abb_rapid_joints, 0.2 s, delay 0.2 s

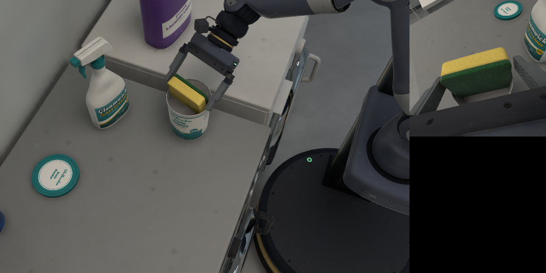R joints 98 37 87 64 63 -115, 169 -512 994, 77 -26 -58, -31 -95 1, 110. Torso joints 473. Camera 749 -274 1892, -47 -16 -87, -36 93 2
MoveAbsJ [97.9,37.1,87.0,63.7,63.0,-115.1], vmax, fine, tool0;
g_MoveTo 109.8;
Set_torso [473.3];

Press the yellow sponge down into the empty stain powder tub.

MoveAbsJ [96.3,34.8,85.3,56.0,61.7,-107.5], vmax, fine, tool0;
